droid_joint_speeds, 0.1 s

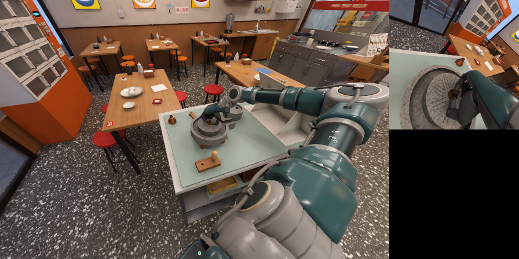R joints 24 100 -43 95 121 -39 -36, 453 -478 918, 1 2 -100, 93 36 1, 11, tips 17 28 107, 18 64 108, 6 45 64, -10 42 57, -22 42 52. Torso joints 664. Base. Head -42 44. Camera 113 -61 1389, 53 -48 -70, -67 -74 0

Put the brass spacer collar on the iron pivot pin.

[0.00, -0.01, 0.02, -0.01, -0.02, -0.02, 0.02, 0.92, 0.000, 0.000, 0.000, -0.004, 0.025, 0.017, 0.000, 0.000, 0.000, 0.000, 0.000, 0.000, 0.000, 0.000, 0.000, 0.000, 0.000, 0.000, 0.00, 0.00, 0.00]
